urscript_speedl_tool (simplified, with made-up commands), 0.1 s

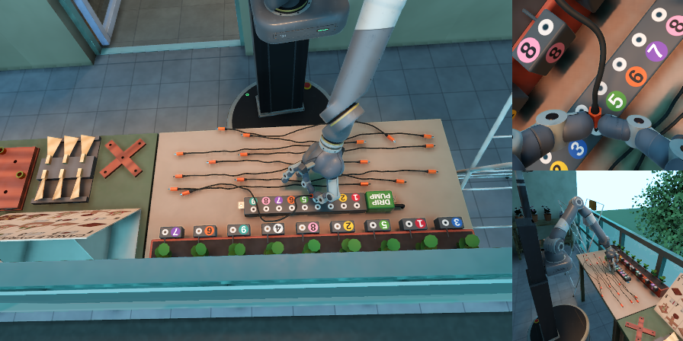R 108 934 346, -20 89 -42, -60 23 77, 3, tips 0 -16 160, 30 94 176, 0 10 161, -30 94 176. Base. Camera 1009, -6 91 41, 100 7 0

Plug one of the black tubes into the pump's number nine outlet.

speedl(in_tool([-0.198, -0.099, -0.043, -0.12, -0.47, 0.38]), a=5)
rq_move(255)
set_thumb([0.000, 0.000, 0.000])
set_index([0.000, 0.000, 0.000])
set_middle([0.000, 0.000, 0.000])
set_ring([0.000, 0.000, 0.000])
set_base([0.000, 0.000, 0.00])
